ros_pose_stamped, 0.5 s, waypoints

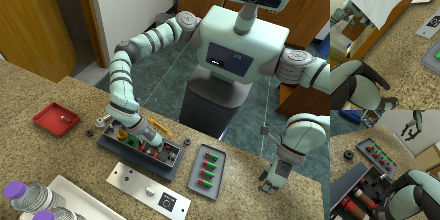R 620 -65 86, 0 0 -100, -7 100 0, 6, tips 13 26 104, 13 53 105, 5 37 62. L 546 282 111, 1 0 -100, -99 -11 -1, 9, tips 13 -24 105, 13 -55 105, 5 -37 63. Base. Camera 852 72 646, -56 -27 -79, -52 85 8
right_pose: {position: {x: 0.6204, y: -0.0653, z: 0.0855}, orientation: {x: -0.034, y: 0.999, z: -0.002, w: 0.001}}
right_gripper: {position: 0.0064}
right_thumb: {thumb_x: 0.0125, thumb_y: 0.0259, thumb_z: 0.1044}
right_index: {index_x: 0.0128, index_y: 0.0529, index_z: 0.1051}
right_middle: {middle_x: 0.0052, middle_y: 0.0369, middle_z: 0.0621}
left_pose: {position: {x: 0.5459, y: 0.2822, z: 0.1106}, orientation: {x: -0.745, y: 0.667, z: -0.001, w: 0.002}}
left_gripper: {position: 0.0089}
left_thumb: {thumb_x: 0.0127, thumb_y: -0.0241, thumb_z: 0.1045}
left_index: {index_x: 0.0126, index_y: -0.0546, index_z: 0.1052}
left_middle: {middle_x: 0.0052, middle_y: -0.0367, middle_z: 0.0626}
base: {forward: 0.0000, left: 0.0000, turn_left: 0.000}

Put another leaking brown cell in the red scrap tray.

right_pose: {position: {x: 0.6133, y: -0.0532, z: 0.0841}, orientation: {x: -0.059, y: 0.998, z: 0.001, w: 0.003}}
right_gripper: {position: 0.0068}
right_thumb: {thumb_x: 0.0125, thumb_y: 0.0257, thumb_z: 0.1044}
right_index: {index_x: 0.0126, index_y: 0.0534, index_z: 0.1052}
right_middle: {middle_x: 0.0053, middle_y: 0.0369, middle_z: 0.0620}
left_pose: {position: {x: 0.5459, y: 0.2819, z: 0.1107}, orientation: {x: -0.745, y: 0.668, z: -0.002, w: 0.002}}
left_gripper: {position: 0.0095}
left_thumb: {thumb_x: 0.0126, thumb_y: -0.0233, thumb_z: 0.1046}
left_index: {index_x: 0.0130, index_y: -0.0544, index_z: 0.1051}
left_middle: {middle_x: 0.0050, middle_y: -0.0367, middle_z: 0.0626}
base: {forward: 0.0001, left: -0.0001, turn_left: 0.000}
